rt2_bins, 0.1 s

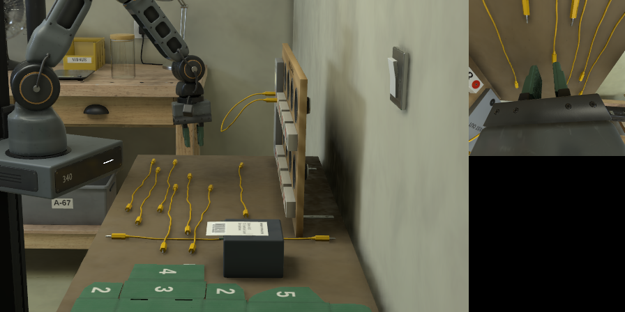R 358 252 108, 9 -2 -100, -82 -58 -6, 23. Base. Camera 1282 -1488 568, -41 88 -25, 91 42 1

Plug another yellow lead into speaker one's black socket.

0 127 127 121 129 131 124 192 128 128 128
